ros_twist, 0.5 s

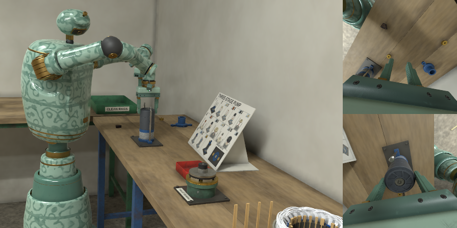R 466 20 1009, 0 0 -100, -86 -50 0, 75. L 374 289 1073, 0 0 -100, 53 85 0, 34. Base. Camera 926 -1899 1412, -17 96 -20, 98 18 5

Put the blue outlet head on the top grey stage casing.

right_twist: {linear: {x: 0.000, y: -0.001, z: 0.026}, angular: {x: 0.00, y: 0.00, z: 0.00}}
right_gripper: {position: 0.086}
left_twist: {linear: {x: 0.020, y: 0.015, z: -0.011}, angular: {x: 0.00, y: 0.00, z: -0.05}}
left_gripper: {position: 0.072}
cmd_vel: {linear: {x: 0.000, y: 0.000}, angular: {z: 0.000}}
